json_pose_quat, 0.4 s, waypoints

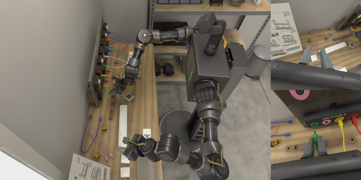R 653 47 897, 65 8 -75, 12 -99 0, 12. L 491 545 1176, 64 -30 -71, -42 -91 0, 26. Base. Camera 399 878 2101, 5 -58 -81, -100 -9 0
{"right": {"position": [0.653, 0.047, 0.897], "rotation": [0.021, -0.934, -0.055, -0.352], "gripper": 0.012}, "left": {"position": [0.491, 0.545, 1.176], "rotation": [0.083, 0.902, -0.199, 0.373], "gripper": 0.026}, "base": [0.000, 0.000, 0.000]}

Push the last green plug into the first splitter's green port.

{"right": {"position": [0.669, 0.051, 0.862], "rotation": [0.015, -0.934, -0.040, -0.356], "gripper": 0.000}, "left": {"position": [0.490, 0.545, 1.176], "rotation": [0.081, 0.903, -0.199, 0.373]}, "base": [0.000, 0.000, 0.001]}
